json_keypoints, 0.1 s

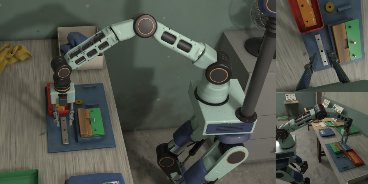R 658 19 73, -1 0 -100, -100 -6 1, 38. Base. Camera 627 1343 1365, -15 -75 -65, -99 13 8
{"arm": {"points": [659.3, 19.5, 193.4, 687.3, 20.7, 73.2, 629.4, 17.4, 73.7]}, "base": [0.0, 0.0, 0.000]}

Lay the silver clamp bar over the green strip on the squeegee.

{"arm": {"points": [659.4, 19.4, 177.4, 685.8, 20.6, 57.2, 630.9, 17.5, 57.7]}, "base": [-0.2, 0.0, 0.000]}
